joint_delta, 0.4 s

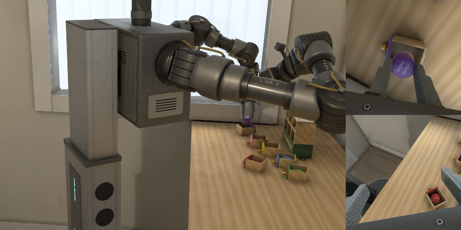R joints 74 59 -49 130 -65 32 -102, 392 -178 328, -10 78 -62, 99 12 -1, 110. L joints 95 7 -124 57 -60 19 -138, 666 167 86, 6 -1 -100, -97 22 -7, 33. Torso joints 712. Base. Camera -557 -1207 693, 49 81 -32, 86 -51 4

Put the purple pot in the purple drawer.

R500499500500500499501500 L498501500499504498499467 B500500500
